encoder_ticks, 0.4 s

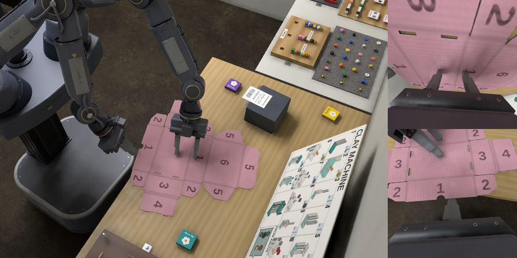R joints -58 79 -44 119 -27 -33 53, 451 -21 789, 51 19 -84, 35 -94 0, 0. L joints -4 66 -8 76 32 32 83, 602 65 798, 18 -48 -86, 94 34 0, 49. Torso joints 542. Base. Camera 979 -473 1896, -31 47 -83, 84 54 0
1385,2946,1550,3404,1742,1676,2649,0,2000,2803,1954,2909,2413,2407,2995,49,542,0,0,2048

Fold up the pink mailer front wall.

1393,2978,1552,3383,1751,1666,2656,0,2001,2819,1953,2906,2413,2399,2995,50,542,0,0,2048
